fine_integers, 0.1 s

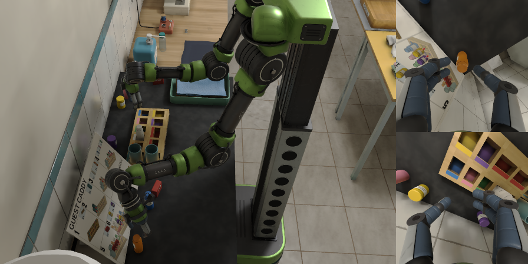R 574 -120 135, -1 2 -100, -58 81 2, 40, tips 0 -29 145, 12 28 147, -12 28 146. L 453 509 132, 0 0 -100, -75 66 0, 43, tips 0 30 146, 12 -29 147, -12 -30 147. Base. Camera 234 1195 1416, 2 -67 -74, -100 -5 2
57403,-12035,13492,9587,-29861,-340,3999,0,-2911,14550,1152,2780,14658,-1151,2815,14631,45293,50933,13194,12850,-28605,44,4264,0,3036,14560,1151,-2925,14658,-1152,-2951,14658,0,0,0

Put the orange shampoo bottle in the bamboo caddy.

59218,-16483,13327,11949,-29475,-763,4113,0,-3011,14550,1152,2799,14655,-1151,2846,14629,45652,51576,12881,12970,-28537,51,4245,0,2968,14563,1152,-2870,14650,-1151,-2887,14652,7,7,1
